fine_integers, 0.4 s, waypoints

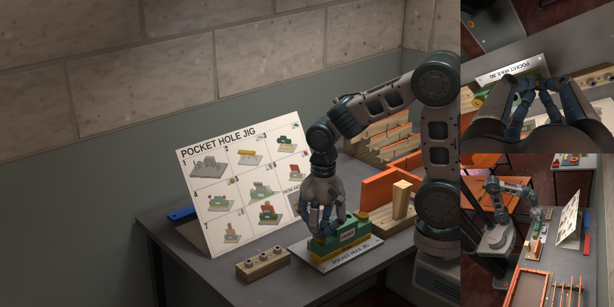R 378 247 103, 0 0 -100, 95 31 0, 14, tips 0 -16 157, 16 0 158, 0 17 158, -17 0 158. Base. Camera -401 1237 926, 67 -60 -44, -68 -73 -4
37847,24694,10260,18424,25438,-29,1435,0,-1628,15742,1618,0,15789,0,1707,15777,-1733,0,15792,0,0,0

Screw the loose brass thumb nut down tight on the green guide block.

37813,24685,8844,16604,26645,8,1414,0,-1621,15743,1659,0,15790,0,1713,15830,-1694,0,15775,0,0,-1
